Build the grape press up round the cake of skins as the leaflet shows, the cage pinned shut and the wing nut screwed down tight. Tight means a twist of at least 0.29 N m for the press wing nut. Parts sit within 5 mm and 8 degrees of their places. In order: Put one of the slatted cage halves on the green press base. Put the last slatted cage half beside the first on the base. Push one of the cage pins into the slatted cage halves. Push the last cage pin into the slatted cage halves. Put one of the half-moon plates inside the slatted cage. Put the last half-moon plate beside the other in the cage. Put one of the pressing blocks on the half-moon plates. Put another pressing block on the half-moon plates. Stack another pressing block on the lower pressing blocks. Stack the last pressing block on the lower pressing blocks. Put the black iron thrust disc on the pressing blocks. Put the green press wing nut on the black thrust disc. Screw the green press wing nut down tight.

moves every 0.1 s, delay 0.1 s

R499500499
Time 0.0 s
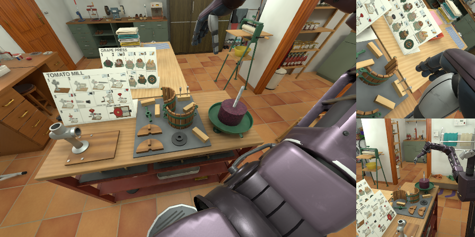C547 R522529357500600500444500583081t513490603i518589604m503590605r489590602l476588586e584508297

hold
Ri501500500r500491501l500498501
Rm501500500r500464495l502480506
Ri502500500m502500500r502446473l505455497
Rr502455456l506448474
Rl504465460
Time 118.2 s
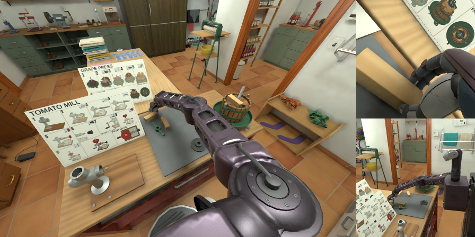C547 R462642395500600500436500576025t512520604i519557605m505558605r491534553l482533548e518574330

Rr500500498l500500498
hold
Rt502521493i499487496r500500498l500500498
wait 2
R500498498r500501498l500501499
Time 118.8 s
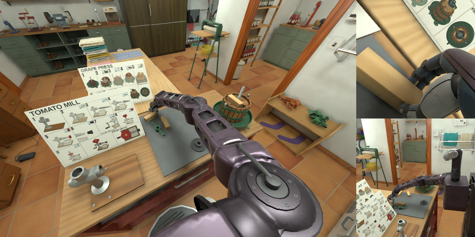C547 R462642395500600500436500576025t512520604i520557605m505558605r492533550l482533545e518574330

hold
hold
hold
R500490498r500501499l500501499
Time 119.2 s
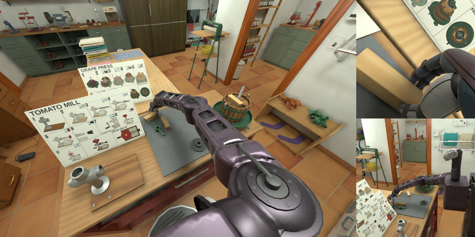C547 R462641395500600500436500576025t512520604i520557605m505558605r492534548l482534544e518574330

R500480498
R500471498500500501500
R500469498
R500470498
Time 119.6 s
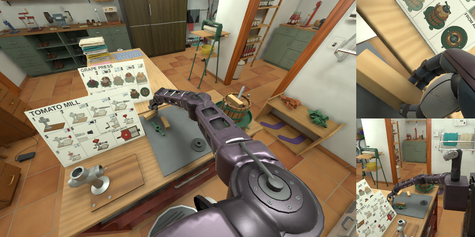C547 R462634395500600500436500576025t512520604i520557605m505558605r492535548l482535543e523568333

R500475498
R500484499e503488503
hold
hold
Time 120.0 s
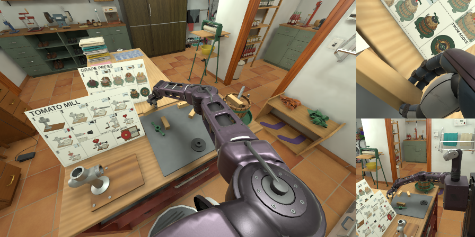C547 R462625395500600500436500576025t512520604i520557605m505558605r492535548l482535543e525563334

hold
R500498498
R500496498e501497500
R500490498e500492500
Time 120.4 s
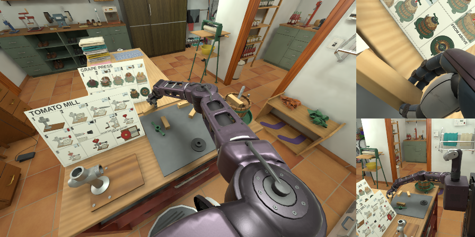C547 R462625395500600500436500576025t512520604i520557605m505558605r492535548l482535543e525563334

R500483498e500485500
R500477498e500479500
R500472498e501475500
R500469499e501473501
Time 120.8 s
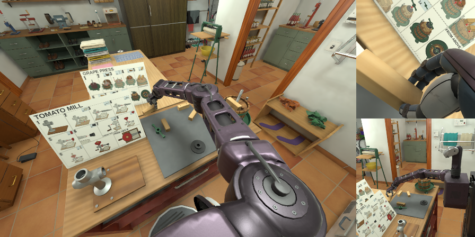C547 R462625395500600500436500576025t512520604i520557605m505558605r492535548l482535543e526563334

R500473499e501476500
R500477498e500478500
R500476498e500477500
R499475498e500476500
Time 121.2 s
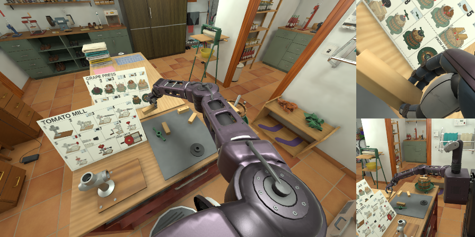C547 R462624395500600500436500576025t512520604i520557605m505558605r492535548l482535543e526564334

R500476498e500478500
R500476498e500478500
R500475499e500477500
R500477499e500478500
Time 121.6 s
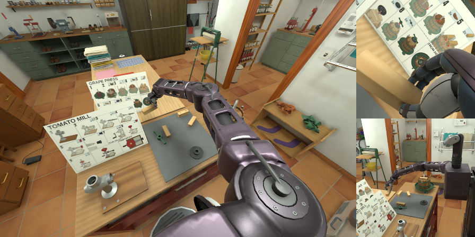C547 R462624395500600500436500576025t512520604i520557605m505558605r492535548l482535543e526563334

R499480498e500481500
R499481498e500483500
R500482498e500483500
R500481498e500482500
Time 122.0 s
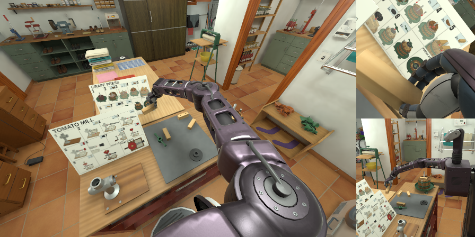C547 R462623395500600500436500576025t512520604i520557605m505558605r492535548l482535543e526563334

R500482498e499483499
R500487499e498486499
hold
hold
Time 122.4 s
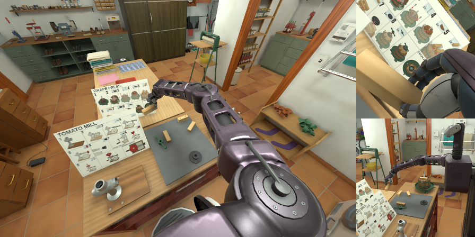C547 R462625395500600500436500577025t512520604i520557605m505558605r492535548l482535543e525563334

R499499498
hold
hold
R515497499500504500500
R531496501500509500500
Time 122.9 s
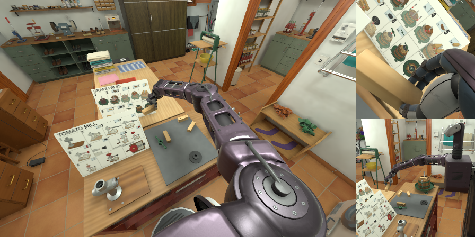C547 R464625395500600500437500577025t512520604i520557605m505558605r492535548l482535543e527563334

R549495503500515500500
R559494503500518500500
R564494504500520500500
R564495504500520500500
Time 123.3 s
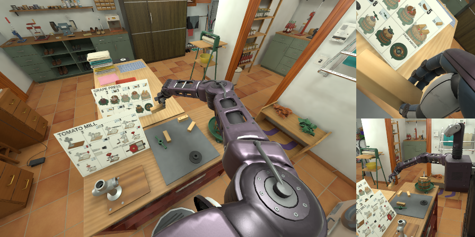C547 R482624397500600500453500588025t512520604i520557605m505558605r492535548l482535543e544560334

R563495504500520500500e541492491
R563494504500520500500e538492490
R564494504500520500500e535494489
R564495504500520499500e531495488
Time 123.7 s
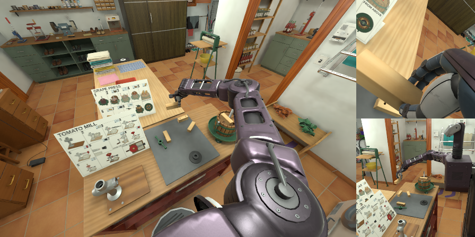C547 R511622400499600501482499598025t512520604i520557605m505558605r492535548l482535543e560557330

R564494504500520499500
R564495504500520500500
R564495504500520500500
R564494504500520500500m500489496r500501499
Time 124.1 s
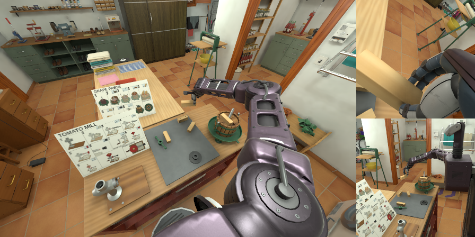C547 R533621402499600501506499600025t512520604i520557605m505558605r492535548l482535543e571557325

R563494504500520500500
R563494504500520500500
R563494505500520499500
R563495505500520499500
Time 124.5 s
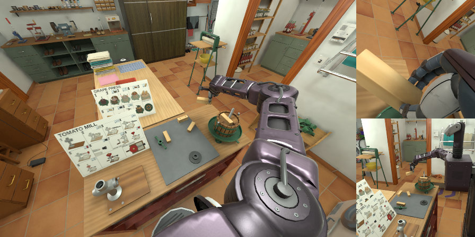C547 R562619405499600501537500593025t512520604i520557605m505557605r492536547l482535543e577556321

R564495504500520499500
R563496503500520500500
R562501497500522500500
R556510489500524500500
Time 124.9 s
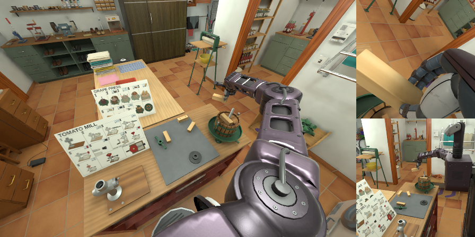C547 R584618407499600500558500581025t512520604i520557605m505557605r492536547l482535543e576558321

R544523475500524499500
R530533465500524499500
R518537462501520499500e514504490
R510535466500516500500
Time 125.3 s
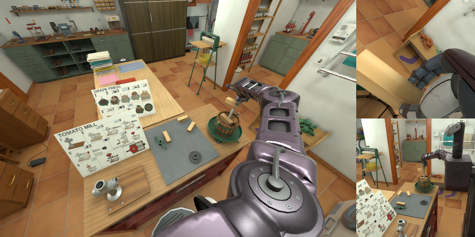C547 R601630396500600500583500556025t512520604i520557605m505557605r492536547l482535543e580560318

R501530477500509500500
R496524486500505500500
R494514494
R497505497
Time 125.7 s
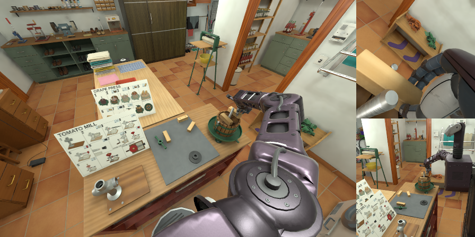C547 R602640389500600501588500548025t512520604i520557605m505557605r492536547l482535543e581562318

hold
hold
hold
R495504498501503500500t503522494
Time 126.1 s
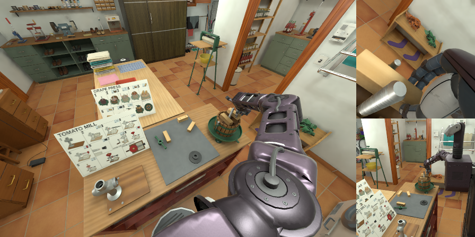C547 R601640389500600501588500548025t512520604i520557605m505557605r492536547l482535543e580562318

R492510497501505501500
R493515497501504501500
R497515498
R499510498
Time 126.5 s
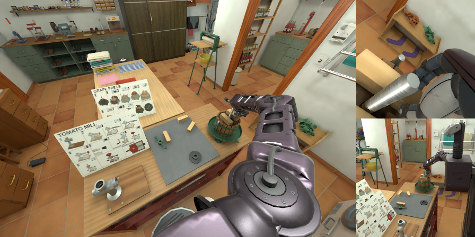C547 R600645389499600502590500544025t513520604i520557605m505557605r492536547l482535543e578565319

hold
hold
hold
hold
Rt502517496i499491498m500492497
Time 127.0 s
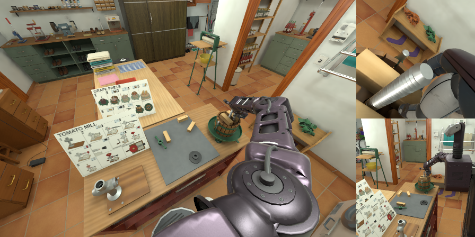C547 R600647389499600502590500544025t513520605i520557605m505557605r492536547l482535543e577566319

Rt501506499i500497499m500497499
Rt500499500i500501500m500501500
Rt500497500i500503500m500503500
Rt500495500i500505500m500505500
Ri500506500m500506500r500499504l500500501
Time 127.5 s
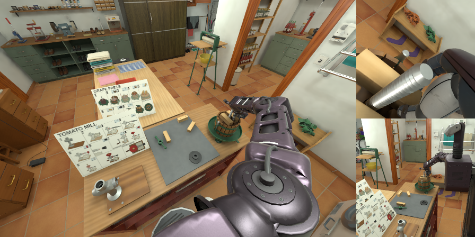C547 R600647389499600502590500544031t513516605i520560605m505560605r492536547l482535543e577566319

Rt500498500i500504500m500503500r500499503l500498505
Ri500501500r500498506l500499503
Rt500501500r500500503
Rr500500503l501499502
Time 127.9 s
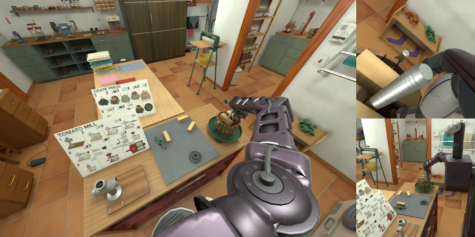C547 R600647389499600502590500544037t513514605i520563605m505563605r492534551l481533546e577566319

Rr500500502l501499503
hold
hold
R496488496t500497500i500504500m500504500r500500501l500500501
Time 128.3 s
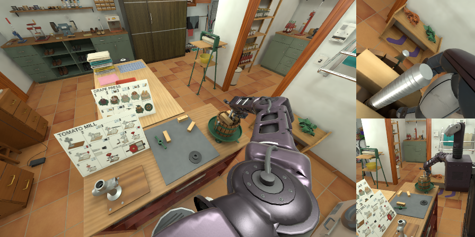C547 R600647389499600502590500544036t513515605i520563605m505563605r492534554l482533549e577566319

R492478492499499499500
R482474481498497499500i500503500
R471478470496494498500r500499501
R460480465494488497500
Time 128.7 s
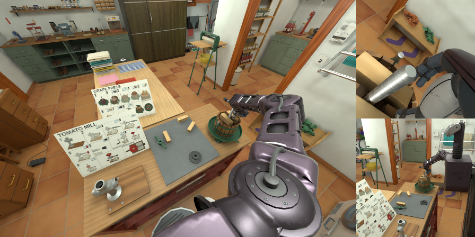C547 R593638382501600499588500547042t513512605i520566605m505567605r492534555l482533550e586559314

R454483468493482496500
R453488482493476496500
R456492498494473495500
R459495511495471495500
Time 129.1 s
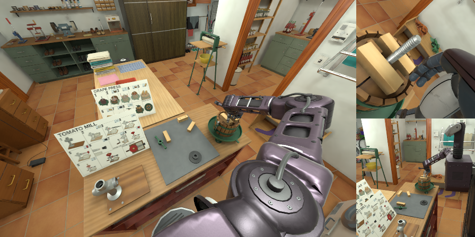C547 R579633374507600493574500567042t513512605i520566605m505567605r492533556l482533550e589557311

R461496515496470495500
R463496516496469495500
R464496516497469495500
R464495516498470495500e487499513
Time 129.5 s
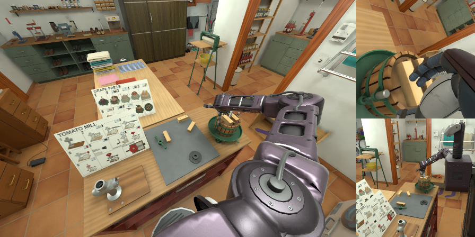C547 R564631380518598492540500592042t513512605i520566605m505567605r492533556l482533550e585558314

R463496515499470494500
R463495515500470494500
R464497515500470494500
R465498514500470495500
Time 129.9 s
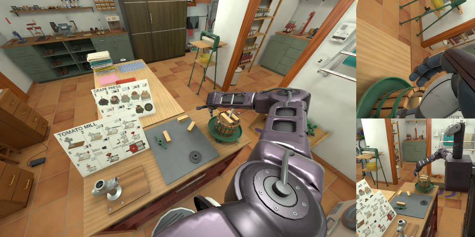C547 R550630387527596500499500600042t513512605i520566605m505567605r492533556l482533550e580557319

R467502512501470495500
R469508509502470495500
R470515506502470495500
R472523503503470496500
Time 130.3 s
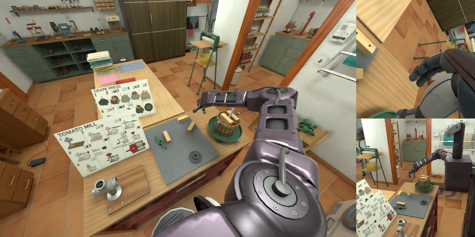C547 R537632392532594514459500591042t513512605i520566605m505567605r492533556l482533550e575559323

R473529501503469497500e485509508
R476536498503469498500
R479538496503471498500
R484535495502476498500
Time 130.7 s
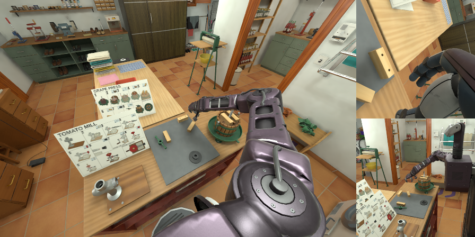C547 R527644393527592530425500566042t513512605i520566605m505567605r492533556l482533550e568564326

R488526496502482499500
R493514497501490500500
hold
hold
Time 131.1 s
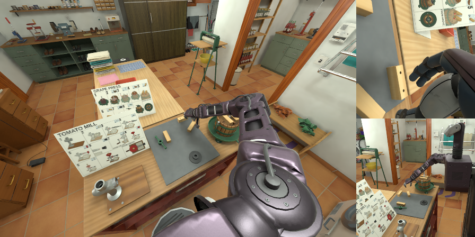C547 R522653392521591537412500548042t513512605i520566605m505567605r492533556l482533550e564568326

hold
R500501499
R499507499e499508500
R499516499e499516500
R499524498e499524500
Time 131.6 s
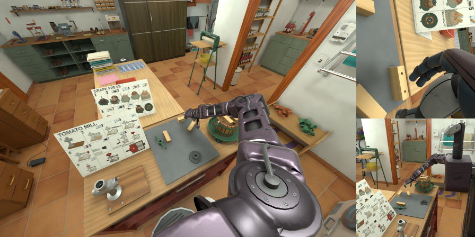C547 R522654392520591537413500549042t513512605i520566605m505567605r492533556l482533550e564569327

R500526498e499526500
R500524499e499525500
R500521499e500523500
R499520499e500522500
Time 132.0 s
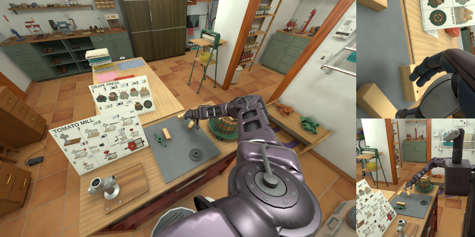C547 R522655392520591537413500549042t513512605i520566605m505567605r492533556l482533550e564570326

R500520499e500521500
R499516499e501518500
R500509499e502510501
Re502504500
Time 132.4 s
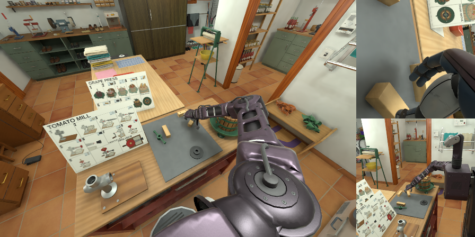C547 R523654392520591537413500549042t513512605i520566605m505567605r492533556l482533550e564568326

hold
R499499498
hold
hold
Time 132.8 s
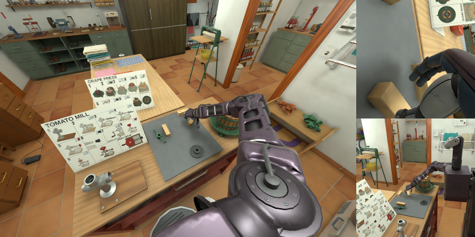C547 R523653392520591537413500549042t513512605i520566605m505567605r492533556l482533550e564568326

R500509499
R500519498
R500524498
R500522499
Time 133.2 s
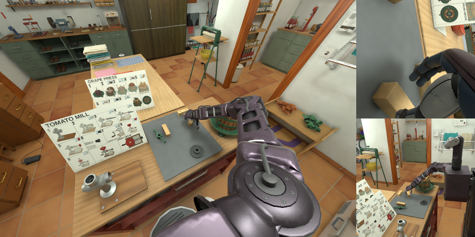C547 R523658392520591537413500548042t513512605i520566605m505567605r492533556l482533550e562573326

R500513499
R500505498
hold
Rt500505500i500495500m500495500
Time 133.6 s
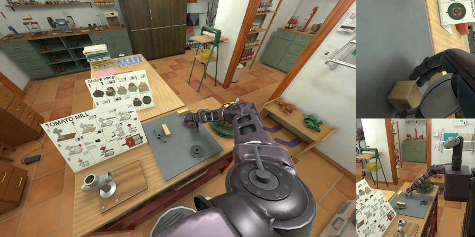C547 R523663392520591537413500549042t513512605i520566605m505567605r492533556l482533550e561577325

hold
Rt500506500i500495500
Rt500505500i500495500m500495500
Rt500505500i500495500m500496500
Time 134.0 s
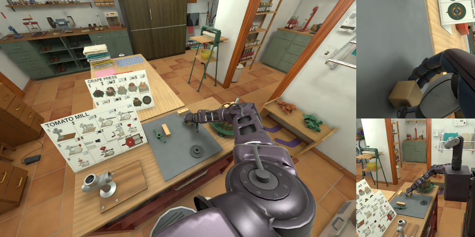C547 R523663392520591537413500549032t513517605i520561605m505562605r492533556l482533550e561577325

Rt500505500i500495500m500495500
Rt500500499i500499499m500495500
Rt500506498i499497499m500498499
Rt501515496i499493498m500496498r500500498l500501499
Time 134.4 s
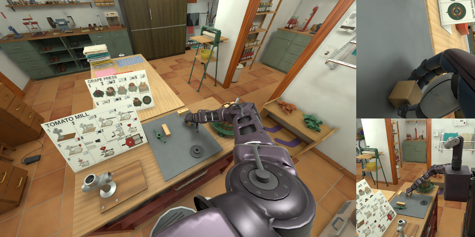C547 R523663392520591537413500549028t513518605i520558605m505558605r492533556l482533550e561577325

Rt502524493i499490498m499493497l501500498
Rt502524493i499489498m499491497r500500497
Ri499488497m499490496l501500498
Rr500500498l500500498
Rr500500498l500500498
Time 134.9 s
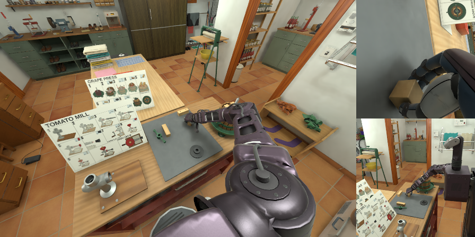C547 R523663392520591537413500549025t513521604i520558605m505558605r492533552l483533547e561577325

Rr500500498l500500498
hold
R500493499i498488497m500490497r500500498l500501498
R500482499
R505470495500502500500
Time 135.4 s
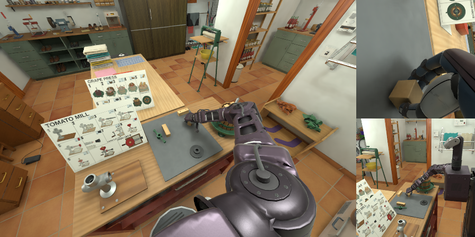C547 R523660392520591537413500548025t513521604i520558605m505558605r492533550l482534544e562574325

R512463488500505500500r500501498l500501499
R521458482500507500500
R527454477500509500500
R530451475500511500500
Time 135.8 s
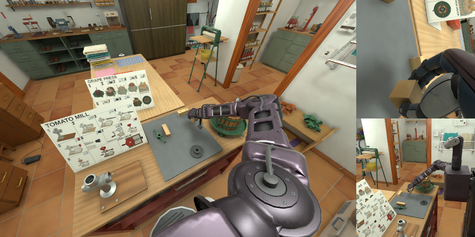C547 R530644386524591535417500556025t513521604i520558605m505558605r492534548l482535543e576563321

R530450474500512500500r499501499l500501499
R530450474500512499500
R530451474499511499500
R534452477499512500500
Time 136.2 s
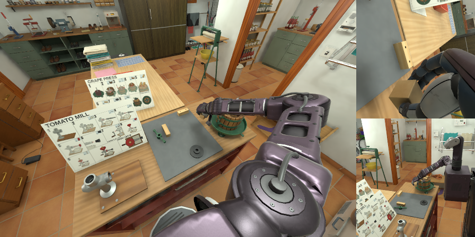C547 R543625377529590531427500568025t513521604i520558605m505558605r491535547l482536543e592555308

R539456480500515500500
R546463486500518500500
R552472494500521500500
R557482503499520499500
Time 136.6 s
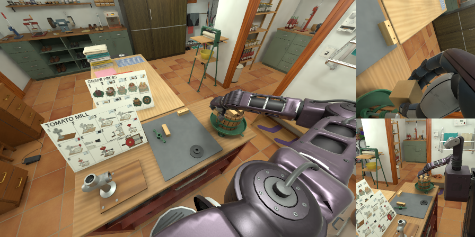C547 R564609371536591522448499585025t513521604i520558605m505558605r491535547l482536543e602551294

R559492511499516499500
R553502518
R543511523501499500500
R528518521501495499500
